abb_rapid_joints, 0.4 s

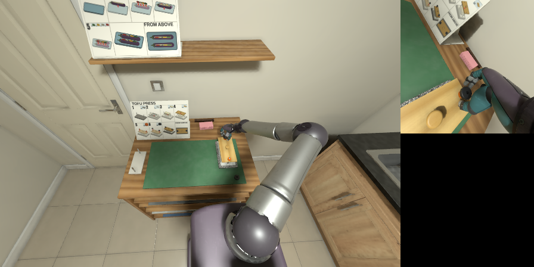R joints 44 78 47 80 -50 15 -21, 652 -65 117, 0 0 -100, 87 50 0, 39, tips 15 20 125, 24 74 126, 6 74 126, -10 40 66, -22 39 60. Torso joints 914. Base. Camera 20 148 935, 63 -3 -77, -5 -100 0
MoveAbsJ [44.2,77.8,46.9,80.1,-49.8,15.4,-21.3], vmax, fine, tool0;
g_MoveTo 39.4;
Set_thumb [15.3,19.9,124.9];
Set_index [23.6,74.4,125.7];
Set_middle [6.3,74.1,125.6];
Set_ring [-9.8,40.2,66.0];
Set_little [-21.5,39.3,59.6];
Set_torso [914.0];
Set_base [0.0,0.0,0.0];

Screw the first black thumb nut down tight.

MoveAbsJ [44.4,77.9,47.0,80.2,-49.8,15.3,-21.4], vmax, fine, tool0;
g_MoveTo 12.8;
Set_thumb [15.3,31.3,123.1];
Set_index [23.7,63.2,124.9];
Set_middle [6.3,64.3,124.1];
Set_ring [-9.8,40.2,66.1];
Set_little [-21.4,39.0,59.7];
